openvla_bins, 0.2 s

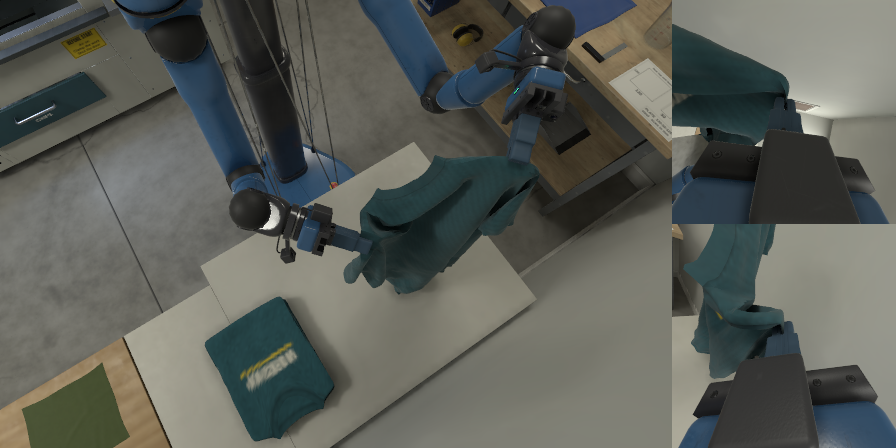R 54 39 701, 95 30 11, -4 47 -88, 3. L 278 -103 562, -30 94 -17, -4 -19 -98, 2. Base. Camera 1243, 0 -30 -95

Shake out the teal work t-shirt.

124 128 110 112 122 145 0 134 123 130 129 122 107 0 128 128 128
